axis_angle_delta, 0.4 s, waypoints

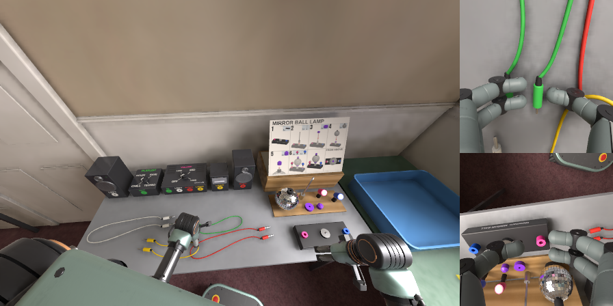R 355 -282 176, 17 4 -98, -25 97 0, 26, tips 0 -22 130, 12 21 130, -12 21 130. L 343 252 5, 18 10 -98, -85 -48 -21, 21, tips 0 20 129, 12 -19 130, -12 -19 130. Base. Camera 130 21 815, 69 19 -70, 26 -96 0

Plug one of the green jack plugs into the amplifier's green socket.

right position: 0.0 0.0 0.0; rotation: -0.99 -0.11 0.00 0.1; gripper: 2.6; thumb: 0.0 0.0 0.0; index: 0.0 0.0 0.0; middle: 0.0 0.0 0.0
left position: -0.9 -0.6 -0.6; rotation: -0.48 0.88 0.02 5.7; gripper: 0.7; thumb: 0.0 -0.7 0.0; index: 0.0 0.9 0.0; middle: 0.0 0.9 0.0
base: 0.0 0.0 0.0
